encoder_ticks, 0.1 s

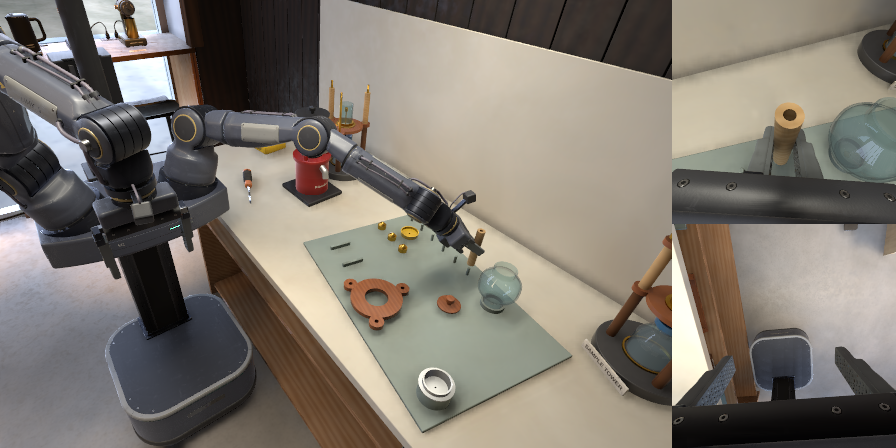R joints -33 38 -14 75 -11 76 25, 511 -57 318, 0 0 -100, 0 -100 0, 110. L joints 32 73 0 27 -67 34 65, 686 678 110, 39 67 -63, 86 -51 0, 19. Torso joints 578. Base. Camera 1094 -131 781, -62 50 -60, 60 80 4
1671,2479,1892,2901,1928,2911,2332,110,2410,2882,2049,2356,1287,2432,2793,19,578,0,0,2048

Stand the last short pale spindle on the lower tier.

1671,2478,1892,2902,1928,2910,2332,110,2395,2838,2018,2414,1277,2459,2861,0,578,0,0,2048
